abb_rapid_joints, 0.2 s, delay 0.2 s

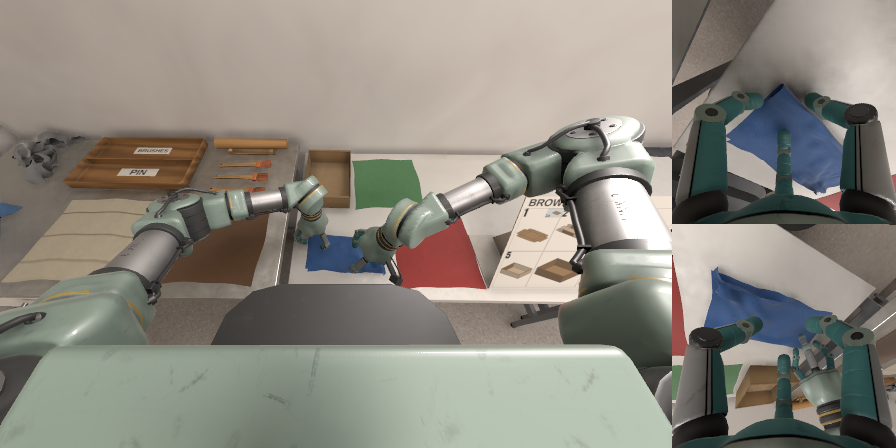R joints 87 32 -124 130 64 -61 47, 360 -71 914, 13 30 -95, 10 95 31, 56, tips 0 -36 147, 31 18 147, -31 18 147. L joints 60 20 -89 87 -147 96 24, 471 70 819, 0 1 -100, 96 -27 -1, 54, tips 0 35 147, 31 -17 147, -30 -17 147. Torso joints 473. Base. Head 0 57. Camera 97 -1 1495, 54 0 -84, 0 -100 0
T_ROB_R: MoveAbsJ [87.3,31.6,-123.8,130.4,64.4,-60.8,47.0], vmax, fine, tool0;
T_ROB_R: g_MoveTo 56.0;
T_ROB_R: Set_thumb [0.0,-35.9,146.8];
T_ROB_R: Set_index [31.1,17.8,146.6];
T_ROB_R: Set_middle [-31.4,18.2,146.6];
T_ROB_L: MoveAbsJ [59.8,19.9,-88.8,86.8,-147.5,96.2,24.4], vmax, fine, tool0;
T_ROB_L: g_MoveTo 54.1;
T_ROB_L: Set_thumb [0.0,35.1,146.9];
T_ROB_L: Set_index [30.5,-17.5,146.7];
T_ROB_L: Set_middle [-30.2,-17.4,146.6];
Set_torso [472.6];
Set_base [0.0,0.0,0.0];
Set_head [-0.1,56.9];

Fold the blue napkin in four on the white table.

T_ROB_R: MoveAbsJ [89.5,27.7,-126.3,128.6,63.3,-55.8,27.3], vmax, fine, tool0;
T_ROB_R: g_MoveTo 56.4;
T_ROB_R: Set_thumb [0.0,-36.0,146.8];
T_ROB_R: Set_index [31.6,17.8,146.5];
T_ROB_R: Set_middle [-31.5,18.3,146.6];
T_ROB_L: MoveAbsJ [59.7,19.8,-88.8,86.9,-147.6,96.0,24.4], vmax, fine, tool0;
T_ROB_L: g_MoveTo 54.2;
T_ROB_L: Set_thumb [0.0,35.2,146.9];
T_ROB_L: Set_index [30.7,-17.5,146.6];
T_ROB_L: Set_middle [-30.3,-17.4,146.6];
Set_base [-0.1,0.0,0.0];
